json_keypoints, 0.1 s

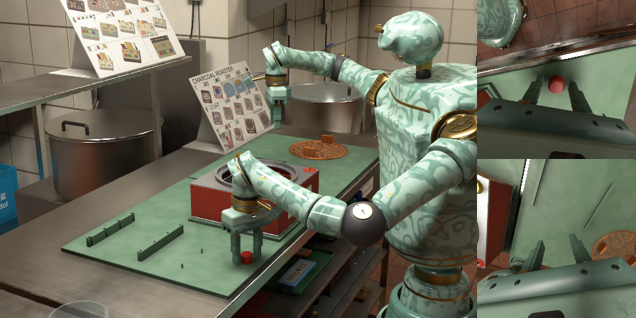R 377 -412 1037, 0 0 -100, -1 -100 0, 49. L 557 150 880, 0 0 -100, 89 46 0, 49. Base. Camera 761 1456 1567, -13 -94 -32, -99 14 -1
{"right": {"points": [376.7, -412.0, 1157.4, 377.3, -377.5, 1037.3, 376.6, -446.8, 1037.4]}, "left": {"points": [556.9, 150.1, 999.6, 587.6, 165.9, 879.5, 526.2, 133.8, 879.6]}, "base": [0.0, 0.0, 0.000]}

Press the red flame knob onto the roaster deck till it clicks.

{"left": {"points": [557.2, 150.0, 998.8, 587.9, 165.7, 878.8, 526.3, 133.9, 878.9]}, "base": [0.0, 0.1, 0.000]}
